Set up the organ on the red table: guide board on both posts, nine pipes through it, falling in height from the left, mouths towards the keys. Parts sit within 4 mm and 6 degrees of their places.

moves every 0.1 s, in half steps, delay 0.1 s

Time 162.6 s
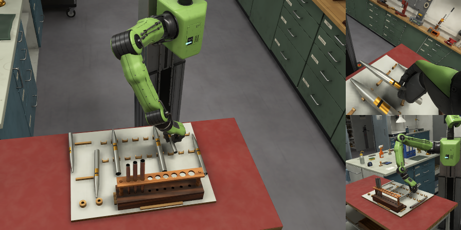C543 R518796530487599510593509535012t515532624i523559625m506559625r491536563e472685536

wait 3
R500490500e502488500
R500474500e502472500
R500460502e500460500
R500458502e500458500
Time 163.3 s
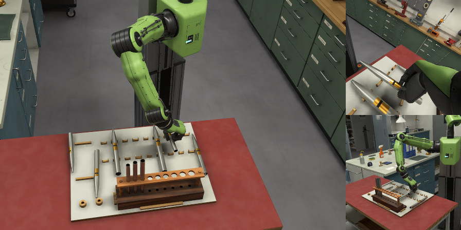C543 R518793530487599510593509534012t515532624i523559625m506559625r491536563e472683536

R500468502e500468500
hold
hold
hold
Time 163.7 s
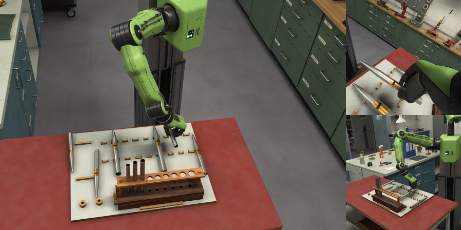C543 R518787531487599510593509534012t515532624i523559625m506559625r491536563e472676536

hold
hold
B500500498
B500500489
B500500474
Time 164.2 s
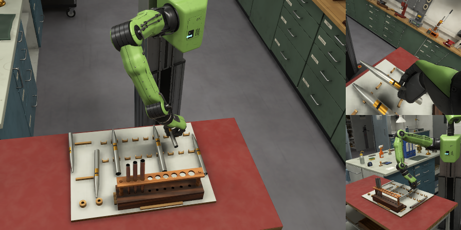C543 R518787531487599510594509534012t515532624i523559625m506559625r491536563e472677536

R498500499 B500500456
B500500442
R496500501 B500500434
B500500432
